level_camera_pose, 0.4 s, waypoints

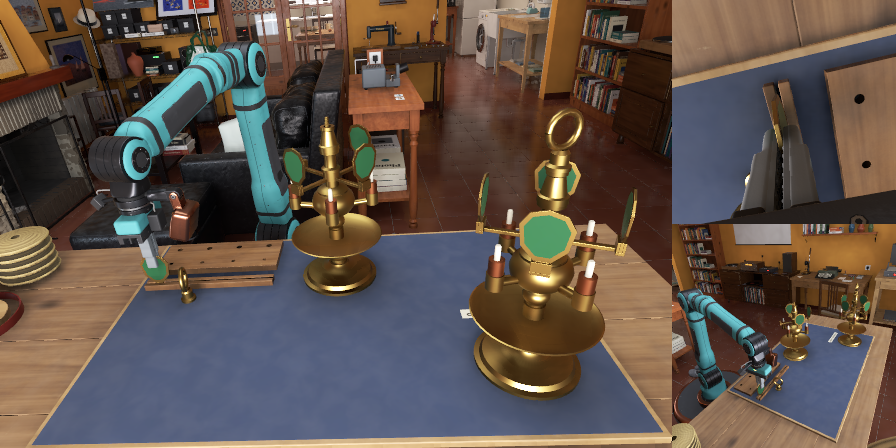R -418 474 777, 0 100 0, 3 0 100, 2. Base. Camera 1405, -4 47 88, 100 8 0
R395619444500600500503500600002 B500500500

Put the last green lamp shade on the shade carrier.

R396612444499600500504500600000
